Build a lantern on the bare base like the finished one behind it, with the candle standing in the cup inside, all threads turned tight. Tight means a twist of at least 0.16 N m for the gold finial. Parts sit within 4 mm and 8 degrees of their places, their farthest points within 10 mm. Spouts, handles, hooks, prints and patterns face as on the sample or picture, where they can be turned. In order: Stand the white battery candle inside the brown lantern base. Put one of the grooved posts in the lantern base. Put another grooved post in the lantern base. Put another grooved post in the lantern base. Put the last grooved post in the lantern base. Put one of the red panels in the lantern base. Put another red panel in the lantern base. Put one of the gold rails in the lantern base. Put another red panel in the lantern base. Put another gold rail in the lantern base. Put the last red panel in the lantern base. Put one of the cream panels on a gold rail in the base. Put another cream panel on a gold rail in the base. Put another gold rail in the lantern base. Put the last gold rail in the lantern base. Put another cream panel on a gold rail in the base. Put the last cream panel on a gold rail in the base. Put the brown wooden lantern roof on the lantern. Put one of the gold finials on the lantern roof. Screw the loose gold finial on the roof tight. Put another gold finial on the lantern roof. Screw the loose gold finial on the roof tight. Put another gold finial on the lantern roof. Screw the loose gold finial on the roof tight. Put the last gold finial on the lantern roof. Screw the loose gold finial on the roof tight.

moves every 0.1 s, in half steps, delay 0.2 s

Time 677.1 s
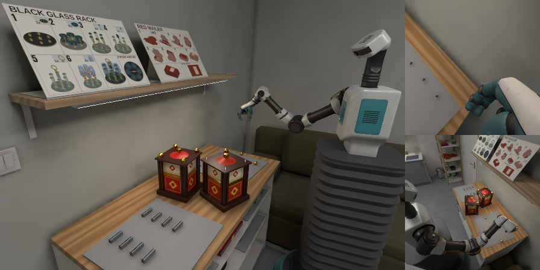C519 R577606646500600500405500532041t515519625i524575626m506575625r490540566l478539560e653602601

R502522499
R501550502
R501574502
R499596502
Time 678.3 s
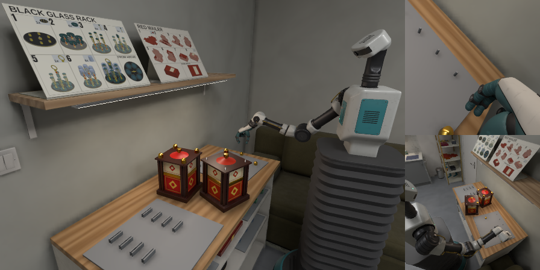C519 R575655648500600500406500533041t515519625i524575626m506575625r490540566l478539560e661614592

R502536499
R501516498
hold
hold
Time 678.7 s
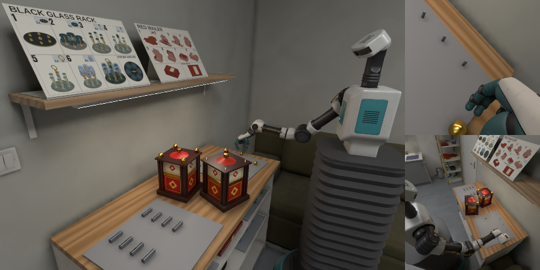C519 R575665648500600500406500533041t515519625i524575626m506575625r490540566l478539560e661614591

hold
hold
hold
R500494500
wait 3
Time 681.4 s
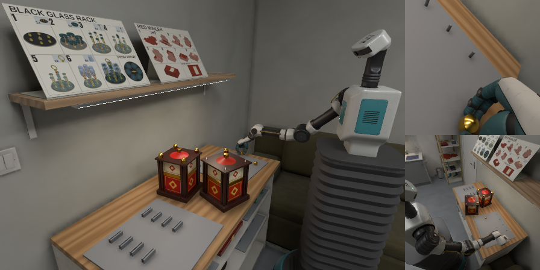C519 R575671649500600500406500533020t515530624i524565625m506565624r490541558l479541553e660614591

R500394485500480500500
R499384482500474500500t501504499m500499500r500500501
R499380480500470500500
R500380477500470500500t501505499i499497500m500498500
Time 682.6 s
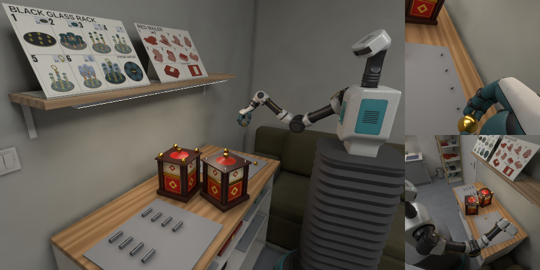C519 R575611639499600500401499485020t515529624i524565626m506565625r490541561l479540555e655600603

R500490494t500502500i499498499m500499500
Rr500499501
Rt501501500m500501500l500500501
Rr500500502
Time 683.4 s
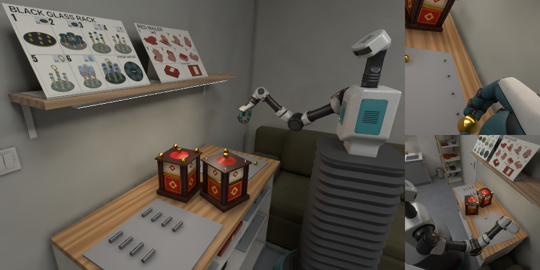C519 R574608637499600500402499481021t515529625i524565626m506566625r490541564l479539557e652599603

Rl501500501 B509533548
B511541559
B511546567
Rt500501499 B512549572
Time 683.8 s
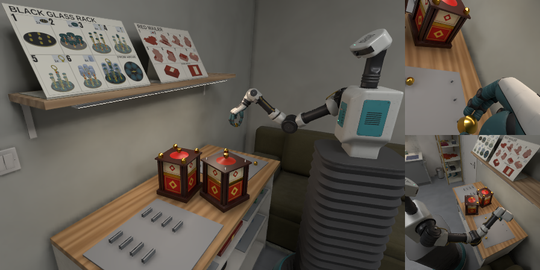C519 R549608609499600500405499468022t515528625i524565626m506566625r490541564l479539558e632599585

B512549573
B512548571
Rt500502500 B511545567
Rt500505499i500497499m500498499r500500499l500500499 B509540559
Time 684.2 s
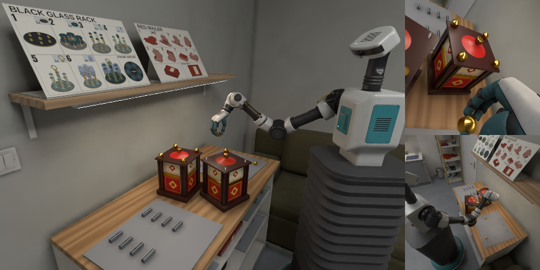C519 R519608559500600500414500448022t515528624i524565626m506566625r490541564l479539559e605599555

Rt500506499r500500498l500500498 B508532548
Rt500505499r500500497 B506523535
Rt501504499m500499500l500500498 B504513520
R503498505t501503499
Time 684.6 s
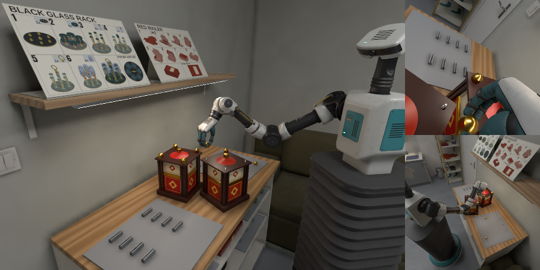C519 R506608521499600501423500436020t515530624i524564625m506565625r490541563l479539557e592599531

hold
Rt501502500
Rt501503500
R501494489500500500500
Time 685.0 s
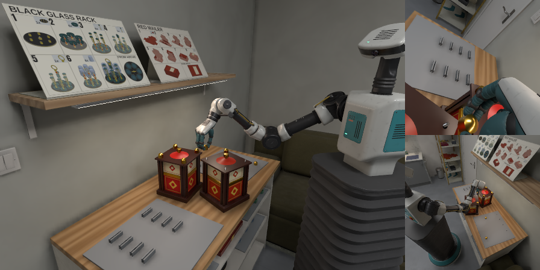C519 R505608520499600500424499435020t515529624i524564625m506565625r490541561l479539556e591599529

Rt500503499i499498500
Rt500502499m500501500
Rr500500501l500500501
Rt500501500i500498499
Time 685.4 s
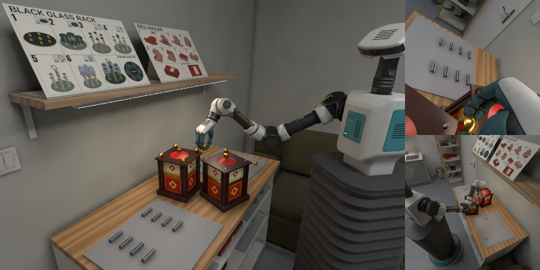C519 R505608518499600500424499435020t515529624i524565626m506565625r490541561l479539556e590599528

Rt500502500m500499500r500500502
Rt501504499r500500501
R503498495500498500500t501505499r500500499
R506500490500494500500t501504499l501500499
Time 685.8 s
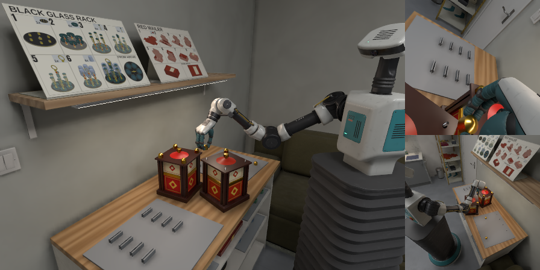C519 R505608519499600500424499435021t515529624i524564625m506565625r490541563l478539557e591599528

R509510487500488500500i500497499
R512524482500480500500m500499499
R512534482500476500500r500501499l500501499
R508530485501480502500t501504499
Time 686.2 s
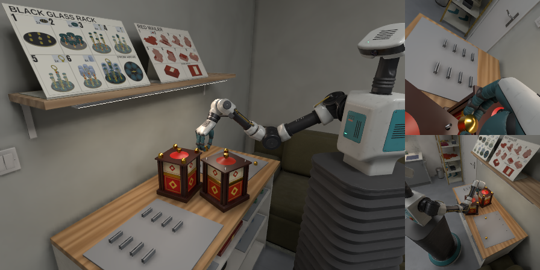C519 R506611517500600500429499430020t515530624i524564625m506565625r490541562l479539556e591599528

R506520492501488502500t501506499i499496500m500498500r500501498
Rt501507499l500500499
Rt501506499r499501498l500501498
Rt500504499
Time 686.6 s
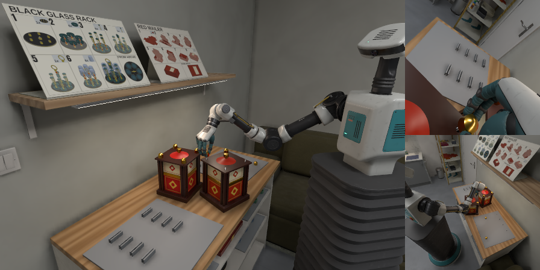C519 R507616515499600500436499423019t515530624i524565626m506565625r490542560l479540555e592601528

R503496497t500503499i499497499m500499500
Rr500499501l501499501
R503500497499500498500t501508498i499495498m500497499
R502504499t502514496i499492498m500494498
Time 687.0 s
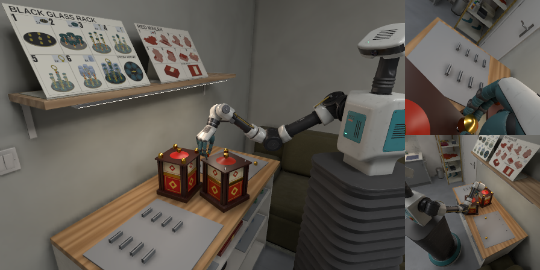C519 R507616515499600500436499423020t515530624i524564626m506565625r490542559l478541553e592601528

R502508499t502517495i499491497m500493497r500501498l500501499
R501510498502500499500t502517495i499490497l500501498
R503508497t502512497i499492498m500496499r500501497
Rt502511497i499493498l500501498
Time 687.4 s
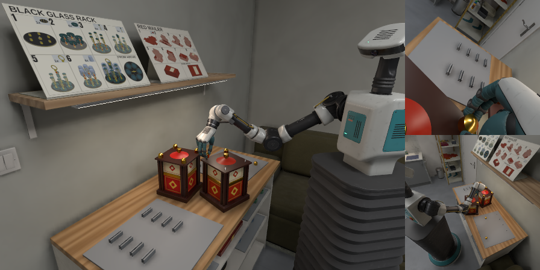C519 R507618515500600500436500423017t515531624i524564625m506563625r490542558l478541553e592601527

Rr500501498
hold
hold
hold
hold
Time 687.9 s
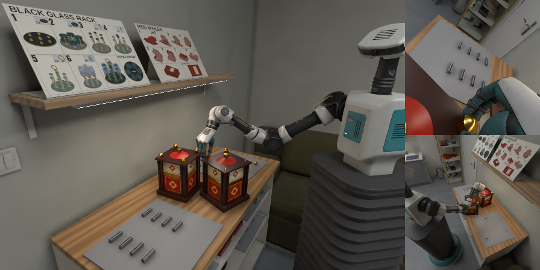C519 R507619515500600500436500423018t515531624i524564626m507564625r490543556l478542551e592602527

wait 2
R503500497
R503504497
R503506497
R503504497t502512497i499492498m499495498
hold
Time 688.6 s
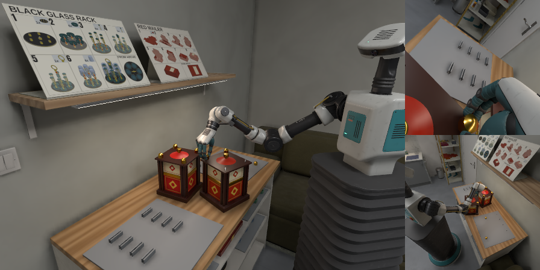C519 R507620515500600500436500423018t515531624i524564625m507564625r490543556l478542551e593602527

Rt503514496i498491498
R503502497t503516495i498491497m500495498
Rt503517495m500494498
hold
R503500497500506500500t504516495m500495498
R503500497500516500500
R503502497500536500500
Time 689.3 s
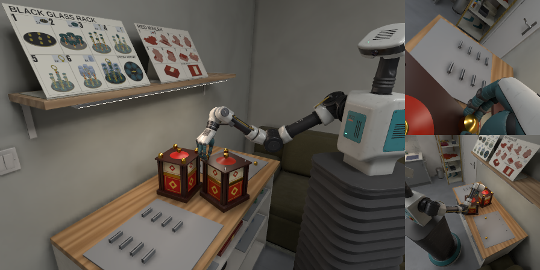C519 R507620515500600500435500424017t514531624i524563625m506563624r490543556l478542551e593602527

R503502497499562498500t503515496m500496499
R503502497499584498500
R503502497500600500500
R503502497502608499500t504514496
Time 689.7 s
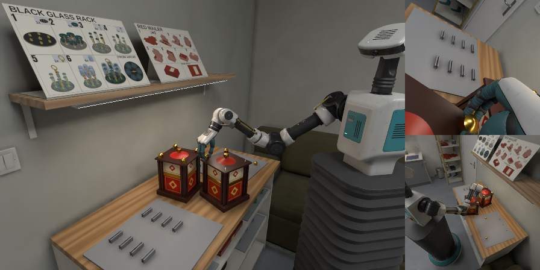C519 R507620515501600500412500452017t514531624i524563625m506563625r490543556l478542551e597608523

R503500497502612499500i499492498
R501502498502612499500
R501502498502612499500
R502502499502612499500
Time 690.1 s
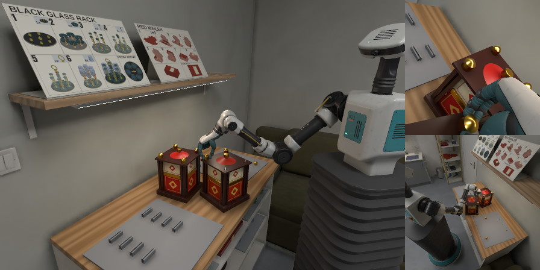C519 R507620515500600499403501524017t515531624i524563625m506563625r490543556l478542551e599612507

R502502499502614499500
R502500499502614499500
R502500499502612499500
R502500499502606499500
